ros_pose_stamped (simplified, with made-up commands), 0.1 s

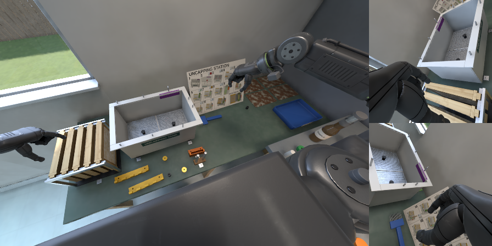R 424 -358 367, 0 0 -100, 82 58 0, 21, tips 13 16 105, 13 63 105, 5 36 62, -8 34 55, -18 33 50. L 404 336 333, 1 1 -100, -76 65 0, 47, tips 13 1 105, 13 -80 106, 5 -37 62, -8 -34 56, -18 -33 50. Base. Head -19 57. Camera 118 -23 715, 51 -18 -84, -33 -94 0
right_pose: {position: {x: 0.4239, y: -0.3575, z: 0.3669}, orientation: {x: 0.461, y: 0.888, z: 0.001, w: 0.001}}
right_gripper: {position: 0.0209}
right_thumb: {thumb_x: 0.0125, thumb_y: 0.0160, thumb_z: 0.1046}
right_index: {index_x: 0.0126, index_y: 0.0627, index_z: 0.1053}
right_middle: {middle_x: 0.0052, middle_y: 0.0362, middle_z: 0.0624}
right_ring: {ring_x: -0.0081, ring_y: 0.0338, ring_z: 0.0551}
right_little: {little_x: -0.0181, little_y: 0.0325, little_z: 0.0499}
left_pose: {position: {x: 0.4035, y: 0.3363, z: 0.3325}, orientation: {x: -0.417, y: 0.909, z: 0.001, w: 0.005}}
left_gripper: {position: 0.0469}
left_thumb: {thumb_x: 0.0128, thumb_y: 0.0009, thumb_z: 0.1047}
left_index: {index_x: 0.0126, index_y: -0.0803, index_z: 0.1057}
left_middle: {middle_x: 0.0053, middle_y: -0.0369, middle_z: 0.0623}
left_ring: {ring_x: -0.0080, ring_y: -0.0339, ring_z: 0.0558}
left_little: {little_x: -0.0178, little_y: -0.0325, little_z: 0.0498}
base: {forward: 0.0000, left: 0.0000, turn_left: 0.000}
head: {pan: -0.338, tilt: 0.999}

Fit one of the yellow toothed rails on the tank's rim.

right_pose: {position: {x: 0.4234, y: -0.3574, z: 0.3672}, orientation: {x: 0.461, y: 0.887, z: 0.001, w: 0.001}}
right_thumb: {thumb_x: 0.0127, thumb_y: 0.0156, thumb_z: 0.1045}
right_index: {index_x: 0.0126, index_y: 0.0632, index_z: 0.1053}
right_middle: {middle_x: 0.0052, middle_y: 0.0364, middle_z: 0.0618}
right_ring: {ring_x: -0.0081, ring_y: 0.0338, ring_z: 0.0552}
right_little: {little_x: -0.0180, little_y: 0.0325, little_z: 0.0499}
left_pose: {position: {x: 0.3744, y: 0.3045, z: 0.2861}, orientation: {x: -0.349, y: 0.937, z: -0.002, w: 0.014}}
left_gripper: {position: 0.0500}
left_thumb: {thumb_x: 0.0128, thumb_y: 0.0031, thumb_z: 0.1045}
left_index: {index_x: 0.0127, index_y: -0.0813, index_z: 0.1055}
left_middle: {middle_x: 0.0053, middle_y: -0.0369, middle_z: 0.0624}
left_ring: {ring_x: -0.0080, ring_y: -0.0339, ring_z: 0.0559}
left_little: {little_x: -0.0177, little_y: -0.0327, little_z: 0.0496}
base: {forward: 0.0001, left: -0.0002, turn_left: 0.000}
head: {pan: -0.336, tilt: 0.999}
